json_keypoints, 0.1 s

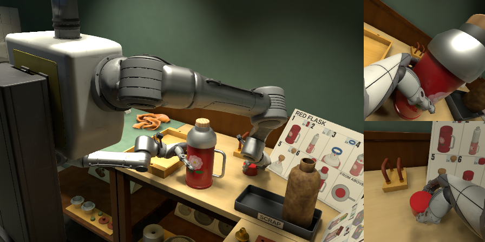R 768 -204 31, 22 48 -85, 91 -41 0, 59, tips 12 13 134, 26 88 135, 6 88 135, -11 44 67. L 549 -73 101, 19 -92 -34, -98 -20 0, 104, tips 9 11 132, 25 -111 134, 7 -111 136, -11 -109 132. Base. Camera -387 -760 752, 71 59 -38, 65 -76 3
{"right": {"points": [741.1, -261.5, 132.7, 731.7, -187.6, 30.6, 803.7, -220.4, 31.0], "thumb": [12.4, 12.9, 134.1], "index": [26.3, 88.4, 135.4], "middle": [6.3, 88.0, 135.2], "ring": [-11.0, 43.5, 67.0]}, "left": {"points": [526.4, 37.5, 142.1, 488.6, -85.5, 101.2, 609.8, -60.4, 101.0], "thumb": [8.6, 11.3, 132.1], "index": [25.3, -110.6, 134.2], "middle": [7.1, -110.8, 135.7], "ring": [-10.6, -109.5, 131.9]}, "base": [0.0, 0.0, 0.000]}

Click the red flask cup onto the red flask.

{"right": {"points": [741.1, -261.8, 134.7, 738.7, -191.1, 32.7, 796.9, -217.6, 33.0], "thumb": [17.4, 60.8, 120.0], "index": [23.2, 61.5, 130.4], "middle": [5.8, 63.0, 128.2], "ring": [-11.0, 44.0, 64.0]}, "left": {"points": [526.5, 37.2, 142.0, 495.1, -84.5, 100.9, 603.6, -62.0, 100.9], "thumb": [7.6, -29.7, 133.1], "index": [23.2, -73.2, 136.2], "middle": [5.8, -89.7, 135.7], "ring": [-10.4, -101.4, 133.2]}}
